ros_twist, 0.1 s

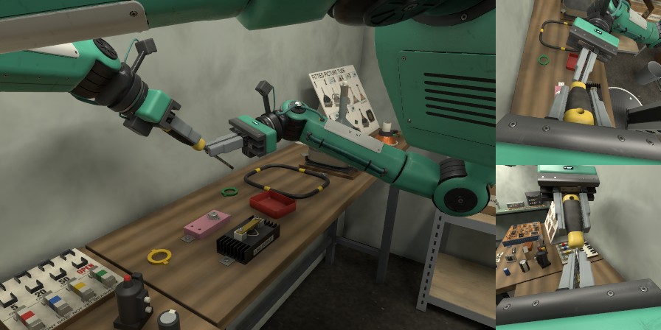R 492 175 191, -1 99 -14, 99 2 12, 5. L 487 230 229, 10 -76 -65, -98 -18 7, 32. Camera -116 492 414, 78 -51 -35, -55 -83 0

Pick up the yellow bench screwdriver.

right_twist: {linear: {x: 0.000, y: 0.000, z: 0.000}, angular: {x: 0.00, y: 0.00, z: 0.00}}
right_gripper: {position: 0.000}
left_twist: {linear: {x: 0.000, y: 0.000, z: 0.000}, angular: {x: 0.00, y: 0.00, z: 0.00}}
left_gripper: {position: 0.000}
